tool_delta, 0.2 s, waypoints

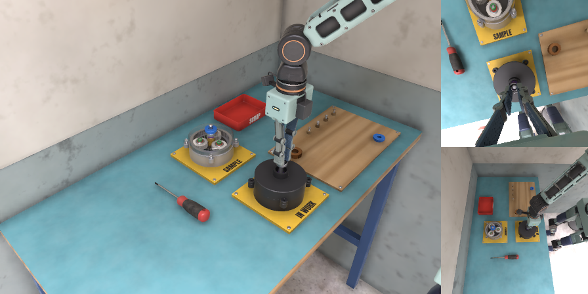R 147 584 742, 0 100 0, 69 0 72, 15. Base. Camera 1583, -1 60 80, 100 1 0

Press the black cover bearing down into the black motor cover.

R500500509
